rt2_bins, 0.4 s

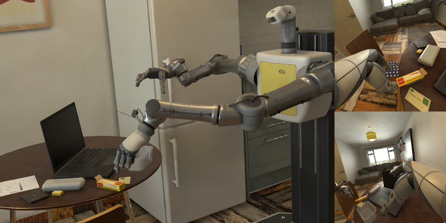R 503 -430 286, 59 61 -53, 81 -40 44, 104, tips 9 -10 133, 25 112 135, 7 113 135, -11 113 131. L 855 -30 92, 17 -34 -92, -89 -46 0, 28, tips 14 -20 134, 16 -81 136, 6 -47 80, -11 -44 72. Camera 1457 1414 670, -47 -85 -24, -86 50 -8

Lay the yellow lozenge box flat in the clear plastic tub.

0 128 128 128 128 128 128 0 128 128 128 128 128 128 128 128 128 128 128 128 134 116 107 129 128 128 187 128 128 128 128 128 128 128 128 128 128 128 128
